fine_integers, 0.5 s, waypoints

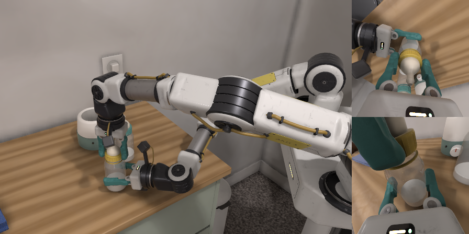R 616 58 926, 98 -9 -16, -9 -100 0, 60. L 611 60 1002, 0 0 -100, 100 -1 0, 45. Camera 367 695 1531, 11 -84 -53, -99 -15 4
61561,5762,92617,23480,-1082,20024,5964,61112,6020,100191,-22353,-22046,-21,4541

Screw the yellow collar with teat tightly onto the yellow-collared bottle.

61569,5776,92516,23438,-1058,20036,5004,61276,5930,100051,-30590,-7243,-17,3567
